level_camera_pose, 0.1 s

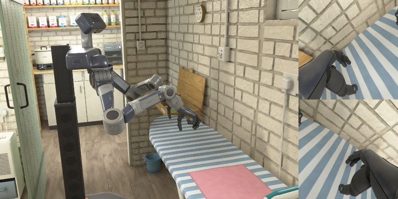R 182 534 1383, 1 100 4, 98 -1 22, 58, tips 15 10 124, 24 83 125, 6 83 125, -10 40 66, -21 39 59. L 140 535 1576, 1 100 -3, -98 0 -22, 58, tips 15 -11 124, 24 -83 125, 6 -84 125, -10 -40 66, -21 -39 59. Base. Camera 651, -1 26 96, 100 3 0
R545634596501600504598499522058t500500500i500500500m500500500r500500500l500500500 L535634644501600497402500478058t500500500i500500500m500500500r500500500l500500500 B500500500

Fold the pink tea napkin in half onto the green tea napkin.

R545633596501600504598499522059 L535634644501600497403500478058r500500499l500500499 B500444500
